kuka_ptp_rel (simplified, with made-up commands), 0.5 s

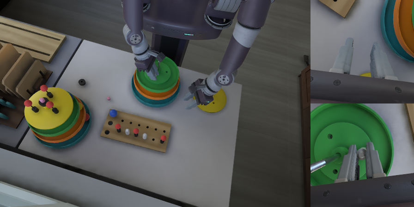R joints -10 7 42 114 75 24 41, 348 -50 158, 8 41 -91, 98 -22 -1, 17. L joints 2 25 35 101 66 26 45, 436 114 122, 14 -40 -91, -94 -33 0, 32. Torso joints 713. Base. Camera 837 -24 887, -44 0 -90, -16 98 8

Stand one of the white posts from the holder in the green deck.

R: PTP_REL {A1 0.08, A2 0.16, A3 1.12, A4 -0.85, A5 1.02, A6 0.00, A7 -1.18}
R: GRIP(9.3)
L: PTP_REL {A1 -0.01, A2 0.14, A3 -0.12, A4 -0.07, A5 -0.14, A6 0.03, A7 0.17}
